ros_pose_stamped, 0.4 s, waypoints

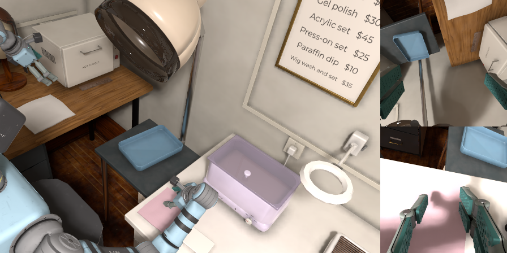R 485 -141 838, 14 60 -79, 97 8 23, 51. L 388 439 1107, 60 4 -80, 21 95 21, 120. Camera -64 -542 1780, 62 43 -66, 66 -74 14
right_pose: {position: {x: 0.4854, y: -0.1410, z: 0.8375}, orientation: {x: -0.615, y: -0.719, z: -0.287, w: 0.150}}
right_gripper: {position: 0.0506}
left_pose: {position: {x: 0.3877, y: 0.4388, z: 1.1071}, orientation: {x: 0.134, y: 0.939, z: 0.068, w: 0.310}}
left_gripper: {position: 0.1200}

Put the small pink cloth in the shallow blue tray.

right_pose: {position: {x: 0.4655, y: -0.1497, z: 0.8244}, orientation: {x: -0.638, y: -0.700, z: -0.272, w: 0.170}}
right_gripper: {position: 0.0504}
left_pose: {position: {x: 0.3879, y: 0.4391, z: 1.1068}, orientation: {x: 0.134, y: 0.939, z: 0.068, w: 0.310}}
